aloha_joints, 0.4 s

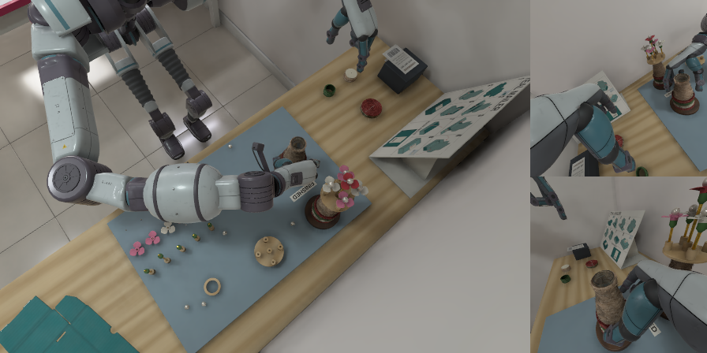R joints 118 27 -75 79 113 -60 8, 800 108 112, -46 38 -80, 64 77 0, 57, tips 22 5 154, 21 109 155, 8 56 80. L joints 151 72 -86 115 84 -85 43, 679 361 293, 0 0 -100, -100 0 0, 68, tips 22 2 154, 21 -118 155, 9 -54 92. Torso joints 278. Base. Camera 1005 -210 949, -25 24 -94, 62 79 4
[2.638, 1.261, -1.501, 2.010, 1.460, -1.482, 0.754, 0.57, 0.022, 0.002, 0.154, 0.021, -0.118, 0.155, 0.009, -0.054, 0.092, 2.055, 0.463, -1.307, 1.387, 1.974, -1.055, 0.131, 0.48, 0.022, 0.005, 0.154, 0.021, 0.109, 0.155, 0.008, 0.056, 0.080, 0.278, 0.000, 0.000, 0.000]

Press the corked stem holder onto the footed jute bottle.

[2.636, 1.260, -1.502, 2.010, 1.459, -1.480, 0.754, 0.57, 0.022, 0.002, 0.154, 0.021, -0.118, 0.155, 0.009, -0.054, 0.093, 2.166, 0.572, -1.371, 1.488, 1.838, -1.057, 0.263, 0.57, 0.021, -0.002, 0.154, 0.021, 0.117, 0.155, 0.008, 0.054, 0.091, 0.279, 0.000, 0.000, 0.000]
